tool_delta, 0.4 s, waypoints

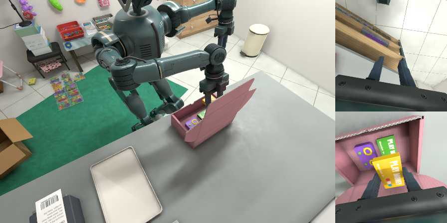R 184 532 448, 15 96 -23, 82 0 57, 51. L 286 510 826, 9 99 -9, 67 0 74, 35. Base. Camera 661, -1 79 61, 100 2 0

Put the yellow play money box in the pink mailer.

R510500534500500500490 L500500500500500500500 B500500500
